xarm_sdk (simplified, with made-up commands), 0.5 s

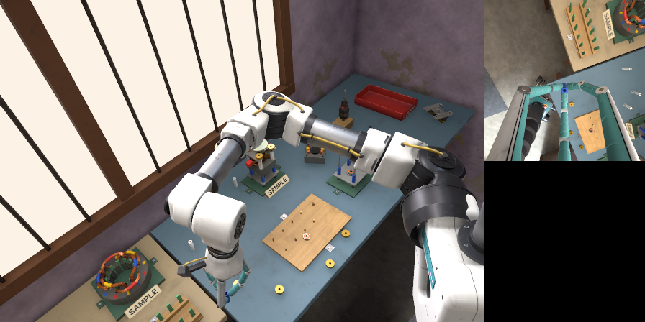R 482 48 238, 16 1 -99, 11 -99 0, 9, tips 0 -10 200, 8 6 200, -11 6 200. Base. Camera 254 385 1004, 25 -69 -68, -97 -20 -15
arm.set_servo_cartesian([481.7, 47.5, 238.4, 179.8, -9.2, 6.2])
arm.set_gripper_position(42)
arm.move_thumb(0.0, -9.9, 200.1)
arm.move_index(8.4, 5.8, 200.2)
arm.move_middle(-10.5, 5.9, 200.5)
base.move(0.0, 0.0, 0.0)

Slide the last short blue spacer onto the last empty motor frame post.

arm.set_servo_cartesian([481.5, 50.3, 238.5, 179.6, -9.2, 6.2])
arm.set_gripper_position(0)
arm.move_thumb(0.0, -6.0, 199.0)
arm.move_index(3.9, 3.3, 198.6)
arm.move_middle(-5.5, 2.6, 198.7)
base.move(-3.7, -14.2, -3.6)
